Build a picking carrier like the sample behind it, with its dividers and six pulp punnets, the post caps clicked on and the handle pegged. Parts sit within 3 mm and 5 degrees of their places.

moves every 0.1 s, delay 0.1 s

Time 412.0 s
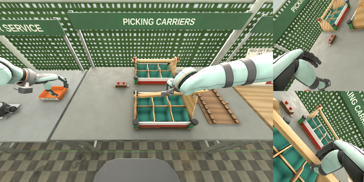C548 R546596333514599502495499600015t514525605i518553606m504553605e608523289 L411584327500600500467500406044t513489604i518433605m503432605e372528240 E500542

R488500499
R484500499
R482501499
R481501499
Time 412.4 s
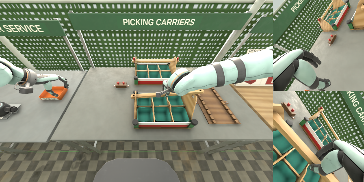C548 R540597333514599502495499600015t514525605i518553606m504553605e601522294 L411585328500600500467500406044t513489604i518433605m503432605e372528240 E500542

R481501499500500501500
R483501498
R485501498500500502500
R492504499501500505500
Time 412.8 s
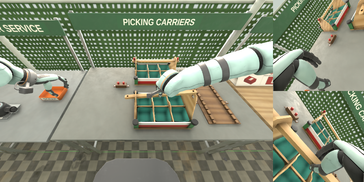C548 R531599333512599502495499600015t514525605i518553606m504553605e594523299 L411585327500600500467500406044t513489604i518433605m503432605e372528240 E500542

R499507499501500508500
R503507499500500508500
R504505499500500507500
R502502499
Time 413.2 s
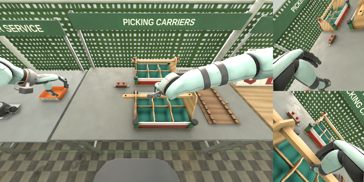C548 R531602333501600502495498600015t514525605i518553606m504553605e599527298 L411585327500600500467500406044t513489604i518433605m503432605e372528240 E500542

R501500499500500502500
hold
hold
R504498499
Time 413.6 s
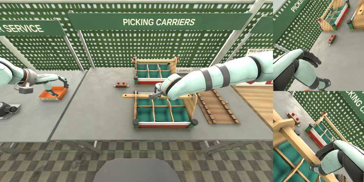C548 R531603333500600502495498600015t514525605i518553606m504553605e600528297 L411585327500600500467500406044t513489604i518433605m503432605e372528240 E500542

R508498499
R509498498
R509499498
R509499499
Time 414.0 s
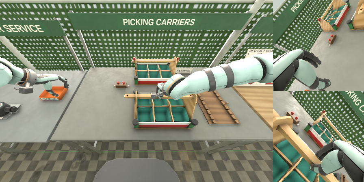C548 R534603333500600502495498600015t514525605i518553606m504553605e603528296 L411585327500600500467500406044t513489604i518433605m503432605e372528240 E500542

R507498499
R504498499
hold
hold
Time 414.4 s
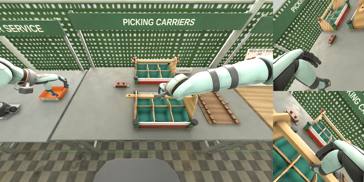C548 R536603333500600502495498600015t514525605i518553606m504553605e604528294 L411585327500600500467500406044t513489604i518433605m503432605e372528240 E500542

R504498499
R508498499
R510498499
R510498499
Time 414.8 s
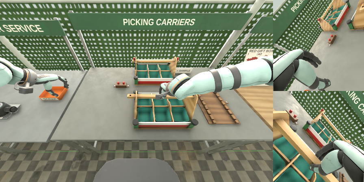C548 R538602333500600502495498600015t514525605i518553606m504553605e607528293 L411585327500600500467500406044t513489604i518433605m503432605e372528240 E500542

R509498498
R508498499500499501500
R505498499
hold
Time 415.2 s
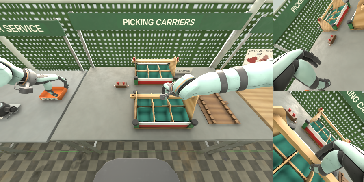C548 R541602333499600502494498600015t514526605i518553606m504553605e609528290 L411585327500600500467500406044t513489604i518433605m503432605e372528240 E500542

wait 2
Rt501507498i500496499m500497499
R501499499t501500500i500499500m500499500
Rt500499500i500501500m500501500
Rt500499500i500502500m500502500
